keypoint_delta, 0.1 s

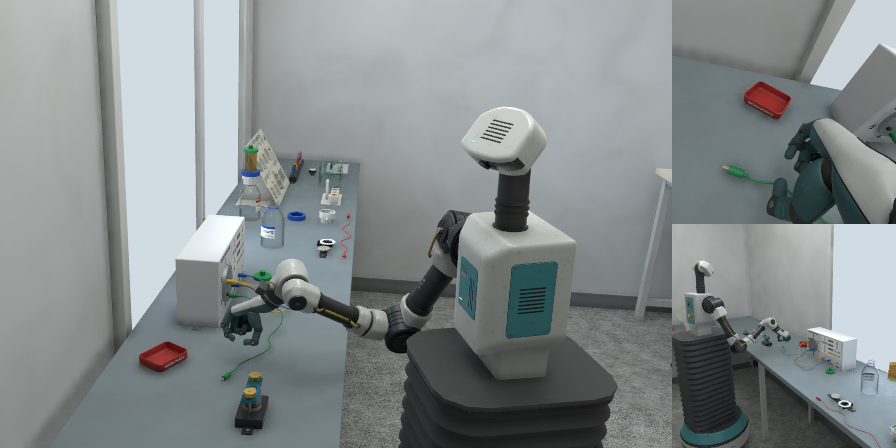R -196 832 1503, -14 96 -26, -88 0 47, 14, tips 17 26 106, 18 68 108, 6 44 74, -10 40 66, -21 39 59. Base. Camera 896, 2 32 95, 100 -5 0

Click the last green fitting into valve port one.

R490518480506500500497499503t500500500i500500500m500500500r500500500l500500500 B500500500
